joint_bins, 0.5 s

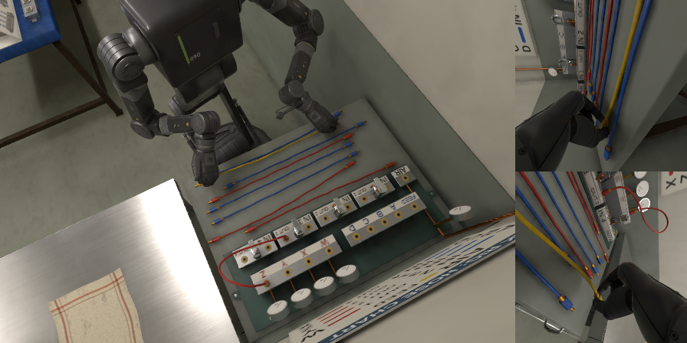R joints -7 11 -28 132 -42 -104 15, 296 -240 62, -11 -52 -85, 98 -22 1, 2, tips 15 35 124, 16 59 125, 6 45 63, -10 43 56, -22 42 51. L joints 13 41 -51 116 -21 -83 25, 402 278 13, 22 68 -70, -96 30 -1, 0, tips 15 -36 124, 16 -58 126, 6 -43 71, -9 -40 63, -21 -39 56. Torso joints 390. Base. Camera 748 -270 1076, -33 18 -93, 62 79 -7

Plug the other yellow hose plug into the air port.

128 128 128 128 128 128 128 0 128 128 128 128 128 128 128 128 128 128 128 128 128 128 128 128 128 128 128 128 128 128 0 128 125 126 128 131 126 128 128 124 128 128 126 128 128 126 128 128 128 128
